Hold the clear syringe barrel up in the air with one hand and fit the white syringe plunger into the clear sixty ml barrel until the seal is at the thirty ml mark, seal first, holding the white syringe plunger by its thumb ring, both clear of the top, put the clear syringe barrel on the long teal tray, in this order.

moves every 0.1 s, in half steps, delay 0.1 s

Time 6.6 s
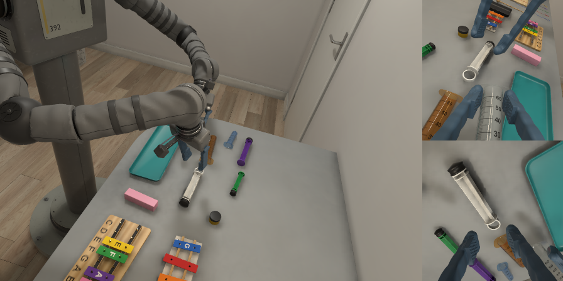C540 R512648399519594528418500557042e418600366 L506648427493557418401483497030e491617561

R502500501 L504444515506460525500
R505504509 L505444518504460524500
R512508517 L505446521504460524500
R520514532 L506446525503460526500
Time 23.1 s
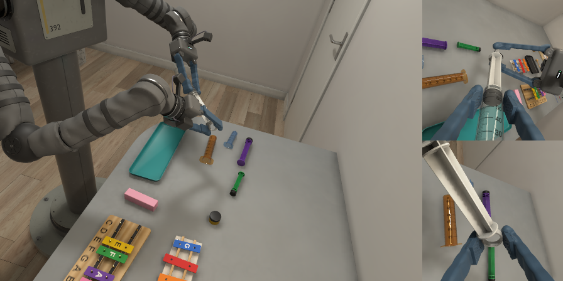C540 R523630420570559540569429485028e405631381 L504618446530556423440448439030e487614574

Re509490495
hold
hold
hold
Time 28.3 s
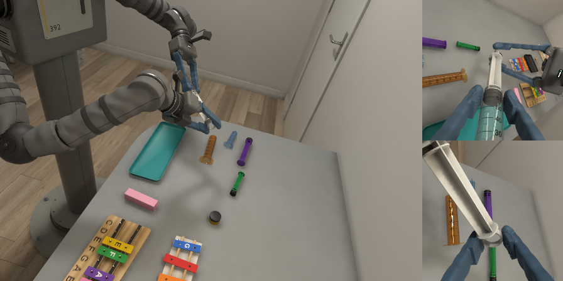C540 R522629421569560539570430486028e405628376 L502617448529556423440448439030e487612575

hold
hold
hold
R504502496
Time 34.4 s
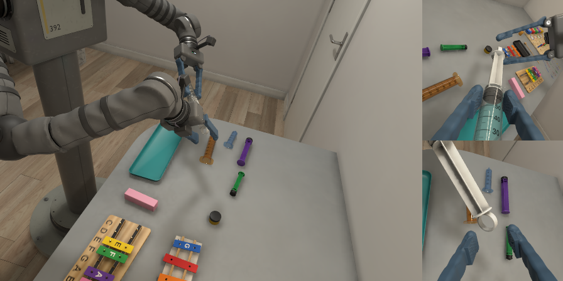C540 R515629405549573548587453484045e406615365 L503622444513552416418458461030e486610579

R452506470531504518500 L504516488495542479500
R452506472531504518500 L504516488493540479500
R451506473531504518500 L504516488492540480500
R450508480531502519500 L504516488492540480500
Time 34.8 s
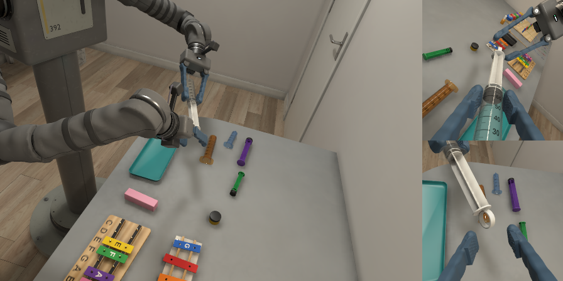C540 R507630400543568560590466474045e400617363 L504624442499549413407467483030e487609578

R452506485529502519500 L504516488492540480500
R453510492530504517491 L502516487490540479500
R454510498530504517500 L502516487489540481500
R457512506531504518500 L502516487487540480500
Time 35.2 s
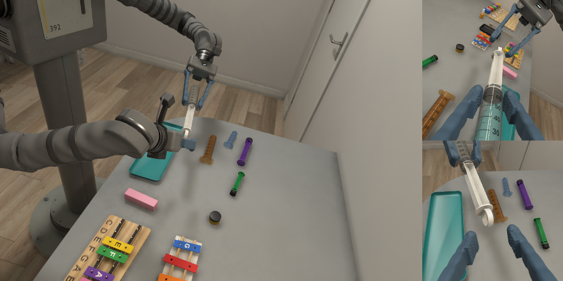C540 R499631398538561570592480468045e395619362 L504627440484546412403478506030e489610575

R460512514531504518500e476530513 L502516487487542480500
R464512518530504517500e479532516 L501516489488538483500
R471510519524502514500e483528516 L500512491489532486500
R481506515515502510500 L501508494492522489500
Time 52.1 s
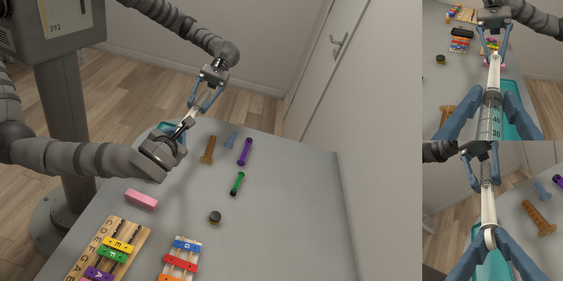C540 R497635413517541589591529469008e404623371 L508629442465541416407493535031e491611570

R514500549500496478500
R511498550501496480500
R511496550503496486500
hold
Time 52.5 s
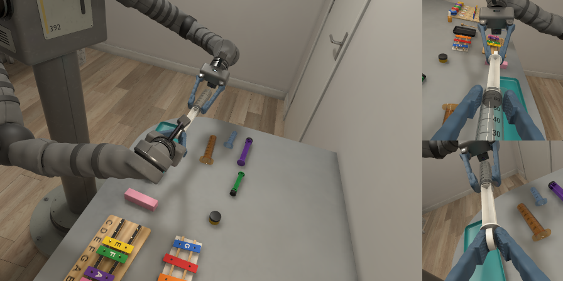C540 R497636413522541589593520468008e402625371 L508630442467543416406495534031e491610570

R509494549504494493500
R509494549
hold
hold
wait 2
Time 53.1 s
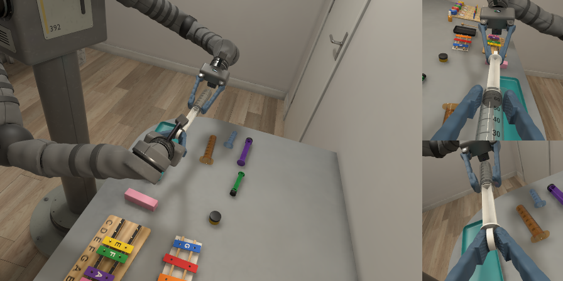C540 R497636413522541589593518468008e402625371 L508630442467543416406494534031e491610570

hold
hold
hold
hold
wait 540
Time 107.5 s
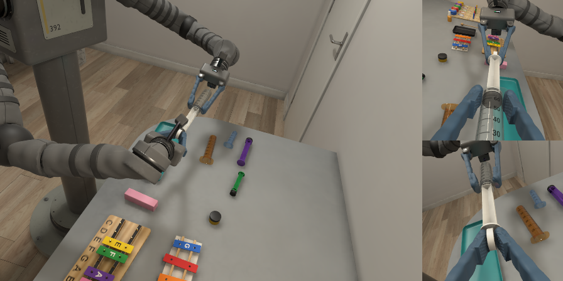C540 R498636414522540589593517469008e402625371 L508630442466543416406493534031e491611570

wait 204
R509494549
hold
R510494552
R510494552
hold
hold
R508494551
hold
hold
hold
hold
hold
hold
hold
hold
hold
hold
hold
hold
hold
hold
hold
hold
hold
hold
hold
hold
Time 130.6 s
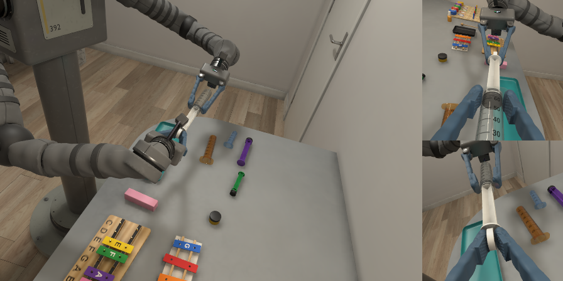C540 R498636414523540589593517468008e402625372 L508630442466543416406493534031e491611570

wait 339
L474506463496504503506
hold
hold
hold
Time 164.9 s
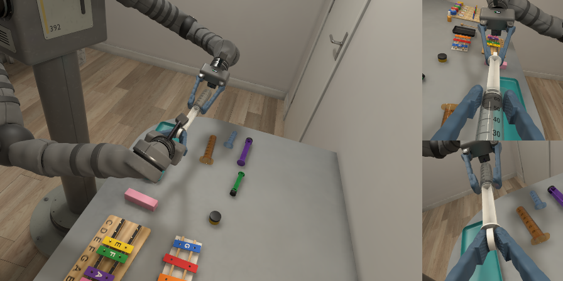C540 R498636414523540589593517468008e402625372 L508630442466542416406493534031e491611570

hold
hold
hold
hold
L473506464496504503490
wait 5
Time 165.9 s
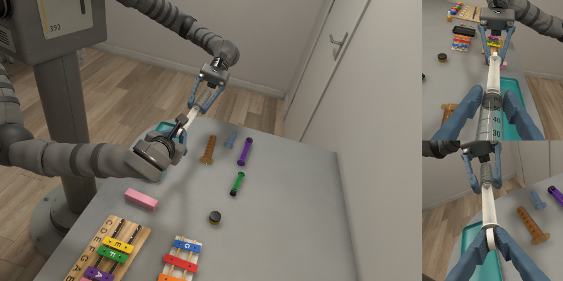C540 R498636414523540589593517468008e402625372 L508630442466542416406493534031e491611570

R509494549502496496500
R509494549500496496500
R509492549495496491500
R510490547492496485500
R512488548488494479500
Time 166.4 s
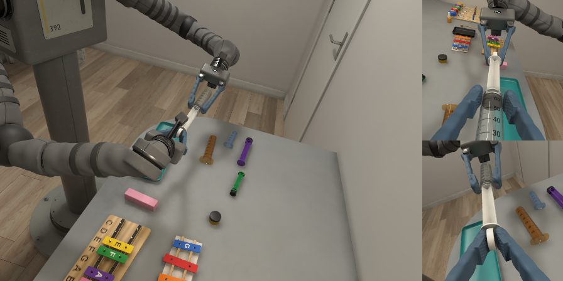C540 R498635414524542588593515467008e402625371 L508630442466542416406495535031e491611570

R512488548486494475500
R512486548486494475500
R512486548486494475500
R512488548486494478500
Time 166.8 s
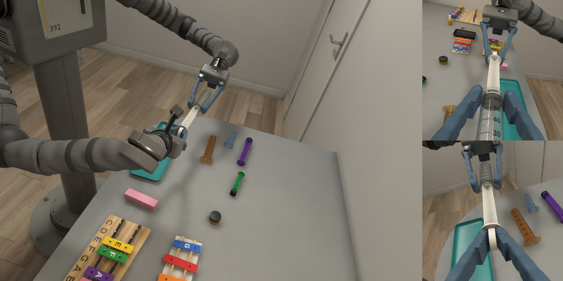C540 R498634414529545584594502466008e400626371 L508629442467540415406496534031e490611571

R512490548487492480500 L471510463
R510492547493494483500
R510494547
hold
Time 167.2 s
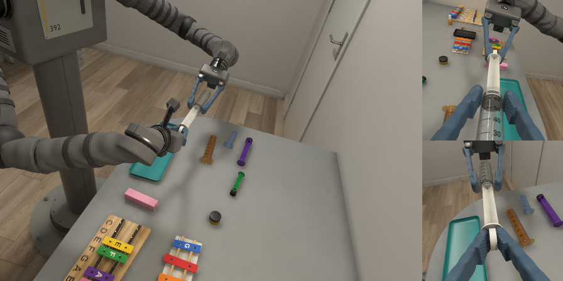C540 R499634414532548582594494467008e399626370 L508630442467541415406495534031e490611570

hold
hold
R507498548502494492500
R507500548502496487500
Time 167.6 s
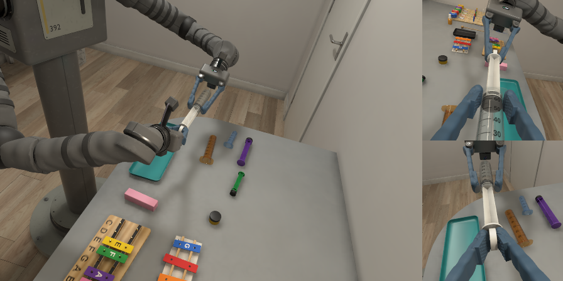C540 R499633414533548581594492467008e398627370 L508630442467541415406494534031e490611570

R508500551503496481500
R508502551502498479500
R508502551502498479500
R507502550502500479500
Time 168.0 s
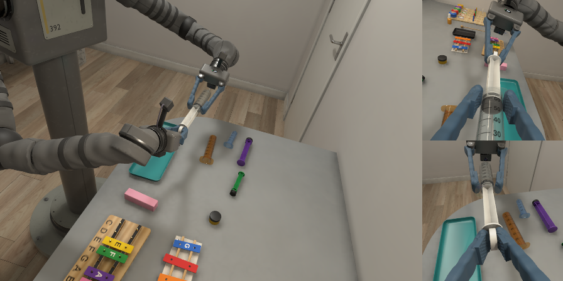C540 R499634415538545581593484466008e395630372 L508630441466541415406495535031e491611570

R508502551501498476500
R508502551499498475500
R508500551499498475500
R508500551499498479500
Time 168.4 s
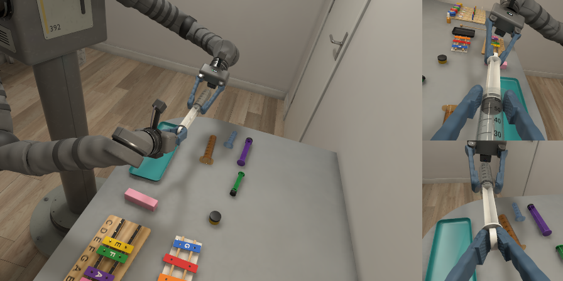C540 R499635416544541580590475464008e391634374 L508630442466542416407496535031e491611570

R509498549499496484500
hold
hold
hold
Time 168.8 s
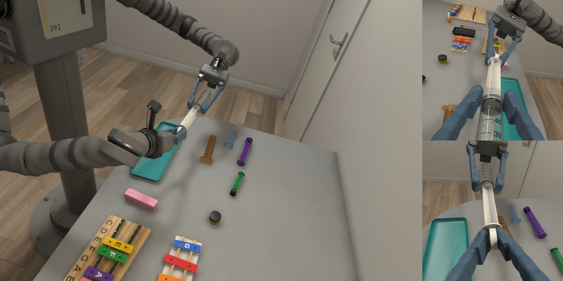C540 R499636416547540579588470463008e390635375 L508630442467542416406495535030e491611570

R510496552
R511496554e517514529
R511496554503494495500
R510496556502494492500
R510496556500496491500
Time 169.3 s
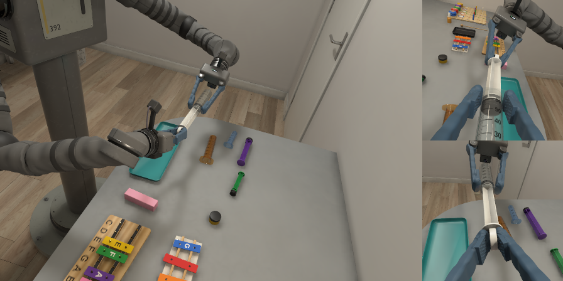C540 R499636416547539579588470463008e390636376 L508630442467542416406495535030e491611570

R512496557499496488500
R512494557498496486500
R512494557499494484500
R512494557497494483500
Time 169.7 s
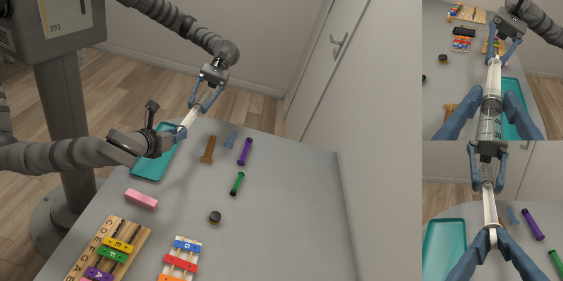C540 R499636417549538578586466462008e389638377 L509630442466542416406495535030e491611570

R500500500500500500500 L500500500500500500500
R500500500501500503500
hold
hold
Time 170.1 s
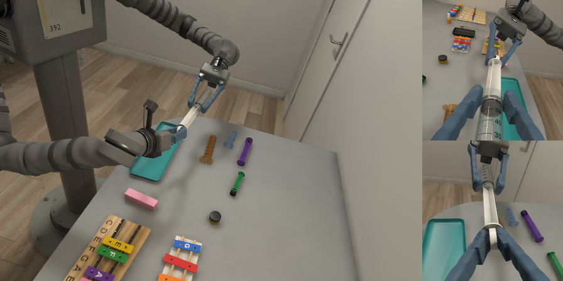C540 R499636417549537579586465462008e388638377 L509630442466542416407495535030e491611570

hold
L500500500500500500510
hold
hold
hold
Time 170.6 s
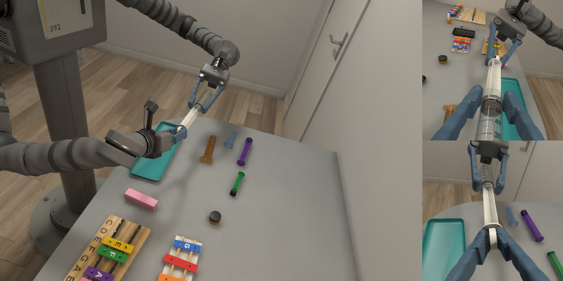C540 R499636417550537579586465462008e388638377 L509630442466542416407495535030e491611570

hold
hold
hold
L500500500503500499500
hold
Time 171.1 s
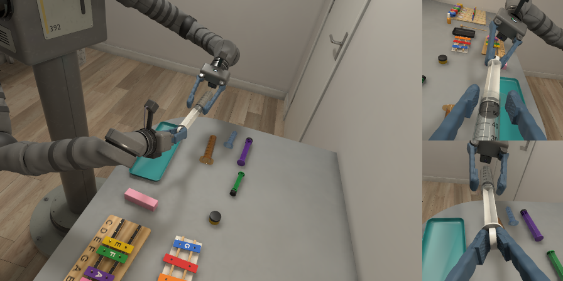C540 R499636417550538578586465462008e388637377 L509630442466542416407495535041e491611570

L501502503509500495500
L502504505516500495500
L502504505527500491500
L501506507536502486500
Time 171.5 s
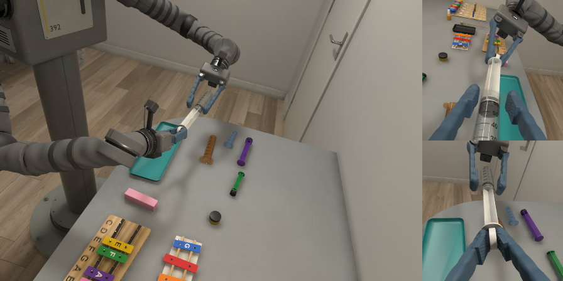C540 R499636417550538578586465462008e388637377 L509630443467547418406495535041e493608570

L501506507541502485500
L503506508546502483500
L504506506549502482500
L504504506549502482500
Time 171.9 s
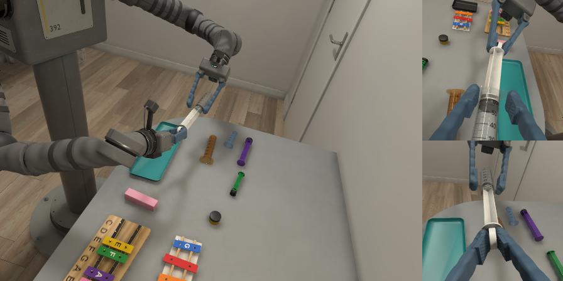C540 R499636417550538578586465462008e388637377 L509631444471567432406495535041e500599564

L503504504549502482500
L503506504546504483500
L503504504541502485500
L501504503536502486500
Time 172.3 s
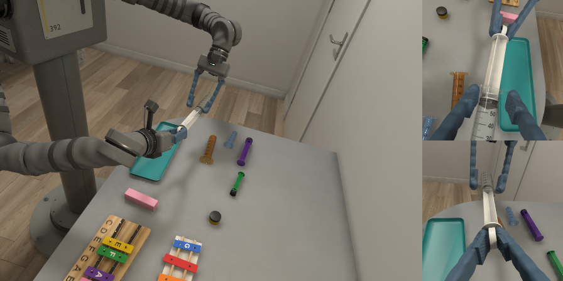C540 R499636417550538578586465462008e388637377 L509632444478585453406495535041e506589554

L501502503525502490500
L500500500
hold
hold
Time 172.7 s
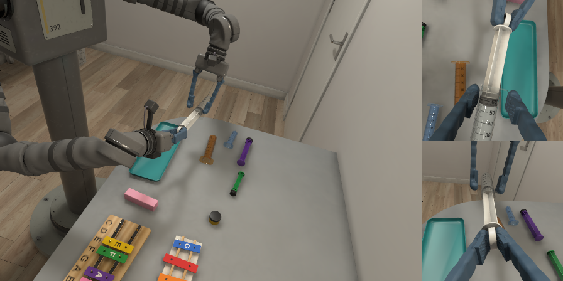C540 R499636417550538578586465462008e388637377 L509632445483592465406496535041e508585549

hold
hold
L501500498500500500505
L505502498
L507504499497500501500
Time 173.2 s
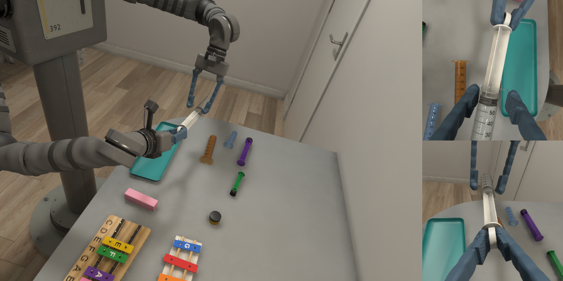C540 R499636417550538578586465462008e388637377 L510632445483592465406496535044e508585549

L509510500491502505500
L506516501486504506500
L502520501480506508500
L498520499480506508500
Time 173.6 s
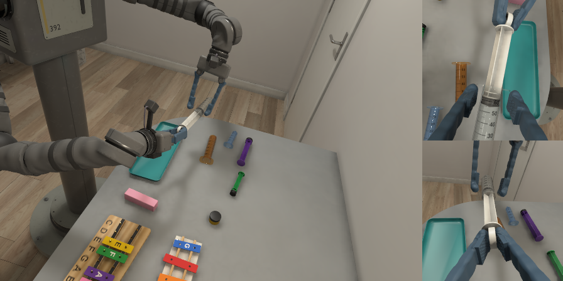C540 R499636417550538578586465462008e388637377 L511634445479589460407495537046e507588551

L498514499
L498508499492502503500
hold
L500502500
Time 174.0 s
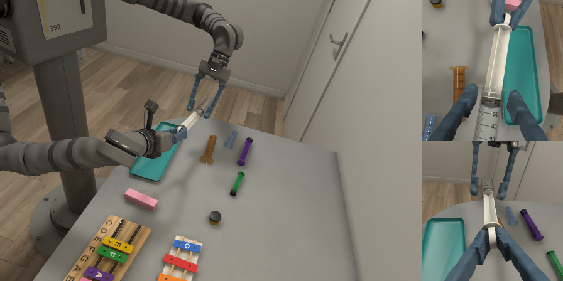C540 R499636417550538578586465462008e388637377 L510636444476586455408495539046e505591554

hold
hold
L501504498500502500481
L503504499
L501504498500504500500
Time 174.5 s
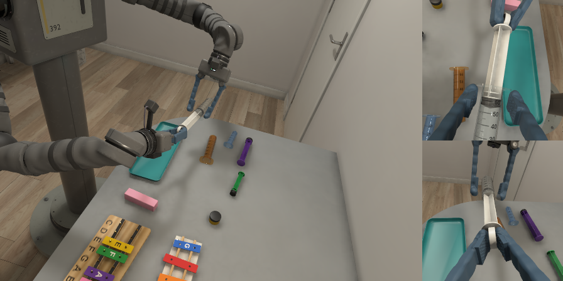C540 R499636417550538578586465462008e388637377 L511636444476586455408495539046e505591554

hold
hold
hold
hold
hold
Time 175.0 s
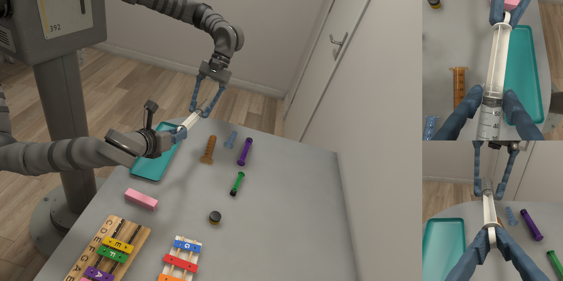C540 R499636416550538578586465462008e388637377 L511637444476586455409495541031e505591554

R504500506
R507502512501498498500
R510504521
R513504529503496499500 L499500497
R515504537504496497500
R517504542
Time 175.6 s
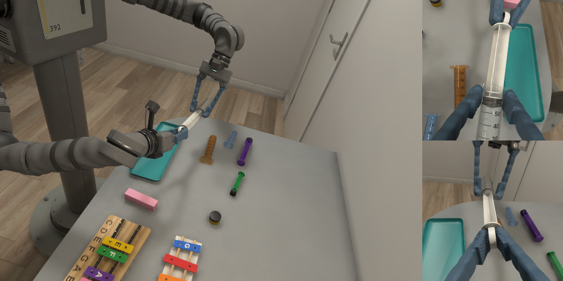C540 R500637418549537578586465463008e390637378 L512637445476586456408495540031e505591554

R516504544505496498500
R515504546
R516504548505494498500
R516502548
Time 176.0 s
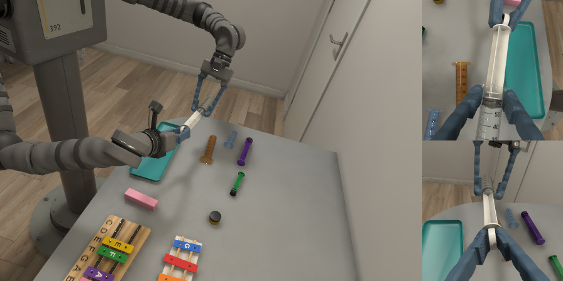C540 R502637420549536579586465463008e391638379 L513637447477587456408495540031e505590555

R515502547
R513500546
R513500546504496497500
hold
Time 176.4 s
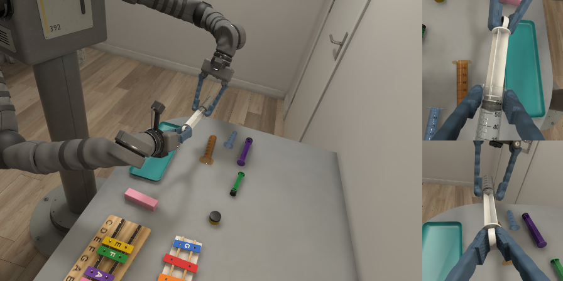C540 R503638421548536580586465463008e392638380 L513637447477587457408495539031e505590555

hold
R509500540
R508500538
hold
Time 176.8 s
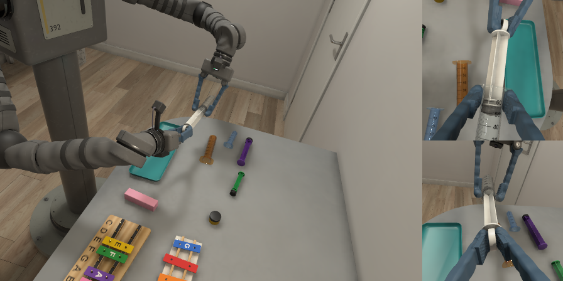C540 R503638422548535580586465463008e392638380 L513637447477587457408495539031e505590555

hold
hold
R508498538
R511498541
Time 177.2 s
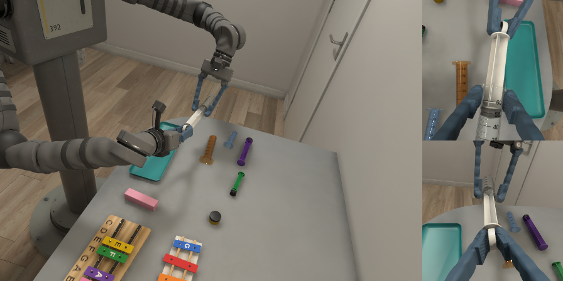C540 R503638423548535580586465463008e392638381 L513637447477587457408495539031e505590555

R512498544
R513500546
R513500546
R513500546e520508528
